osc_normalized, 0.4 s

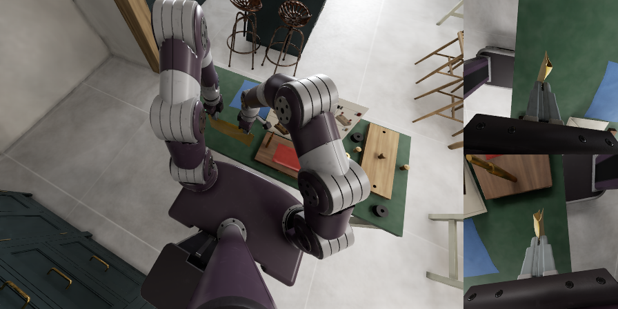R 360 129 199, 0 0 -100, -100 0 0, 2. L 361 303 201, 0 0 -100, 100 0 0, 2. Base. Camera -8 20 855, 32 17 -93, 45 -89 0

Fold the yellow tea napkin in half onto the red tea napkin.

[0.000, 0.017, -0.002, 0.000, 0.000, 0.000, 1.00, 0.000, 0.017, -0.005, 0.000, 0.000, 0.000, 1.00, 0.000, 0.007, 0.000]
